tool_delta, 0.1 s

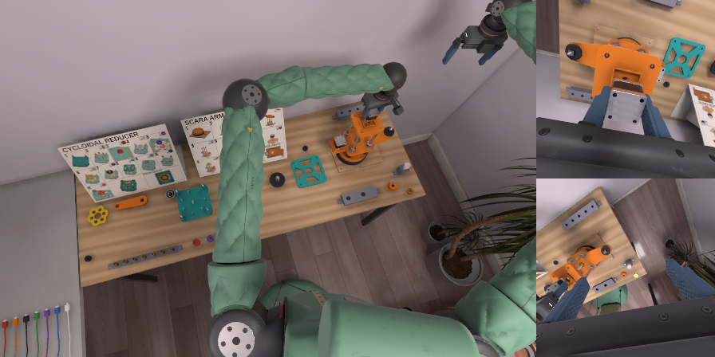R 648 811 724, 0 100 0, 100 0 -3, 110. L 388 995 637, 0 100 -1, -97 0 -26, 42. Base. Camera 1329, 0 94 35, 100 0 0

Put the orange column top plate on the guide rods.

R499500500500500500500 L501500509500499500490 B500500500
